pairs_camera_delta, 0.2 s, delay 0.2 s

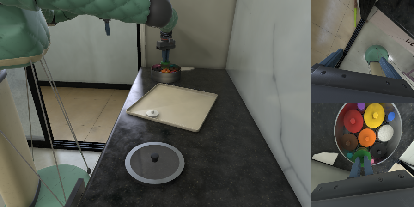R 65 -274 1396, 0 88 48, -86 24 -45, 11. L -310 -466 1438, -1 88 47, 24 46 -85, 110. Base. Camera 515, 0 -88 -47

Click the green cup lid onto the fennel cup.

R: position x=+0 y=+24 z=+15 rotation rx=-0.1 ry=+0.0 rz=+0.0 grip=-4 | L: position x=+0 y=+0 z=+0 rotation rx=-0.1 ry=+0.0 rz=+0.0
